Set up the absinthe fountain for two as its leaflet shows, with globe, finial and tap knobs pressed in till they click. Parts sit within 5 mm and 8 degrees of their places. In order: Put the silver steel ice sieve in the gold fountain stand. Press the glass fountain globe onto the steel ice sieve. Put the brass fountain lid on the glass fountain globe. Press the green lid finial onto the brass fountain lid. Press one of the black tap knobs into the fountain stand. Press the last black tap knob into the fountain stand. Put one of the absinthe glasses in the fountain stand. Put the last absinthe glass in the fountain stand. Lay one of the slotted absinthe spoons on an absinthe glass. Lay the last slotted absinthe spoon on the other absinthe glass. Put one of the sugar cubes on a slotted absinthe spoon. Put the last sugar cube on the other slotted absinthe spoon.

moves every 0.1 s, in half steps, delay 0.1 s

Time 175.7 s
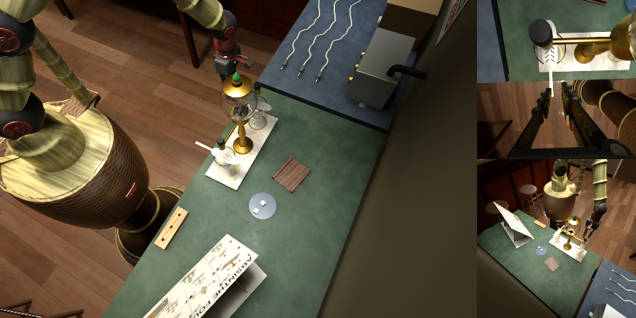C563 R481704424503600498453500412024e420553390

R404478439489496483500
R420484425490498485500
R442492405491500489500
R463496392494500490500
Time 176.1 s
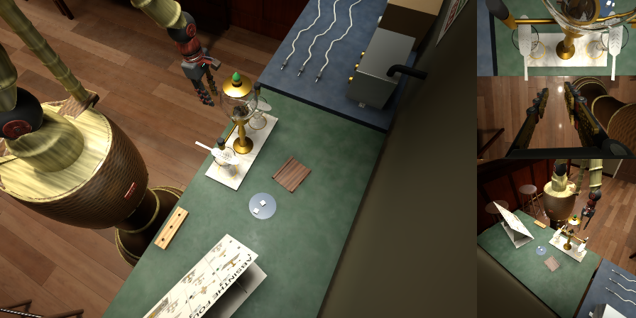C563 R462698412517598492455501411036e404542385

R479500385494502491500
R489504383494502491500
R494504384493502492500
R494504384493504492500
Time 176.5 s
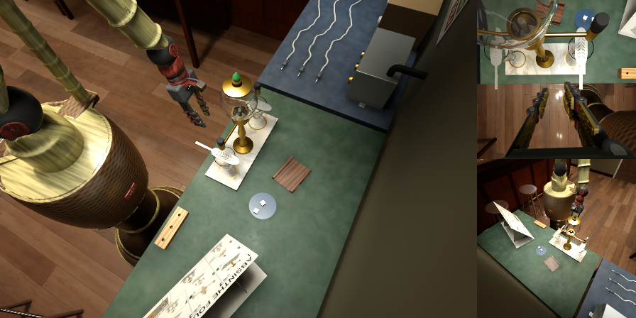C563 R457699389523597489455501411036e399539374

R496504383494504491500e491508450
R500508383494502490500
R507512385492502490500
R517516387491504489500
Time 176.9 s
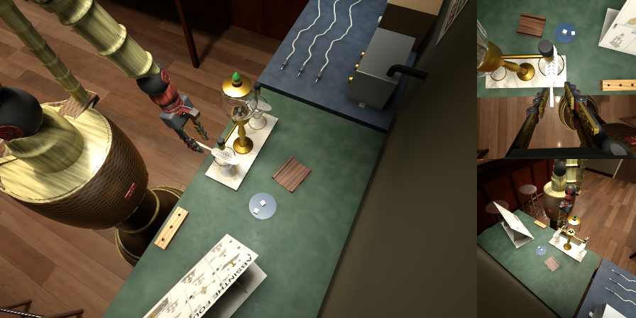C563 R457701365529595486453501412036e395541362

R527524392490504487500
R540530395490502487500
R555538407490502485500
R566544417490502485500
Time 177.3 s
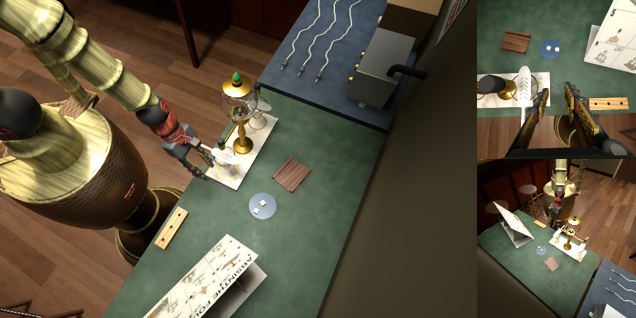C563 R463707342536592481452500412036e391550352

R576550432489502483500
R583552445489500483500
R585554459491500482500e552586490
R583550471491500484500
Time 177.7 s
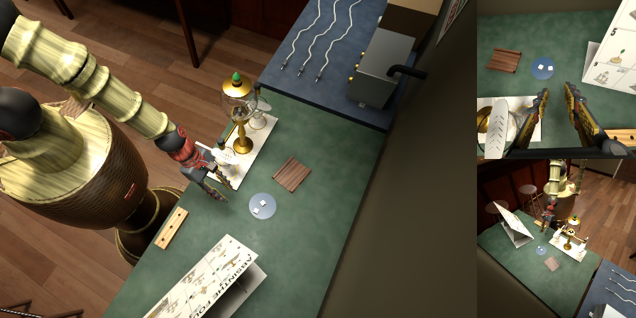C563 R478718328544586475452500413036e394569348

R575544483492500486500e568562496
R562534488493500488500e562548499
R541522494496498491500e547534498
R524512497497500493500e530524499
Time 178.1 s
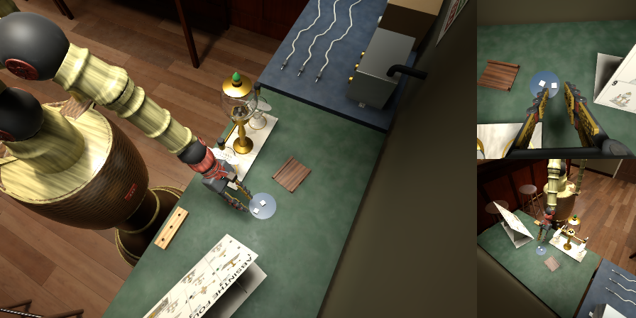C563 R494728324551581471452499413036e407581347

R512500497e519512499
R503498497e517508500
R503496497e512504497
Re508506499
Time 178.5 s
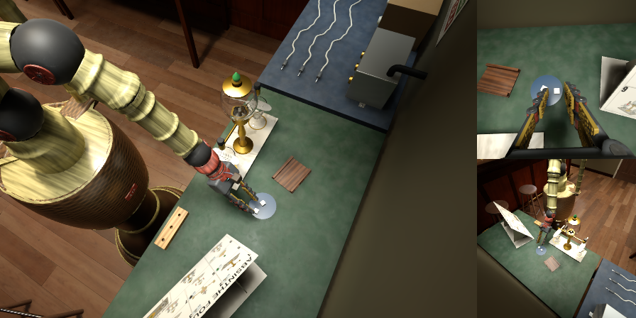C563 R497730324554579470452500413036e411583347

hold
hold
hold
hold
